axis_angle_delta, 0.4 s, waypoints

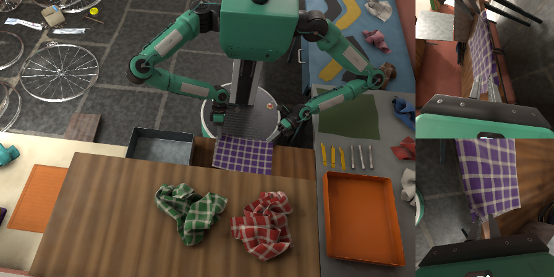R 481 -110 31, 55 10 -83, 83 -1 56, 18. L 481 134 25, 65 -67 -37, -26 26 -93, 16. Base. Camera 1162 -67 1277, -46 -7 -88, -13 99 -1

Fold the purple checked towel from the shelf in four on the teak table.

right position: 0.3 -3.3 3.3; rotation: -0.03 1.00 -0.09 5.2; gripper: 2.8
left position: -1.5 1.3 0.4
base: 0.0 0.0 0.0
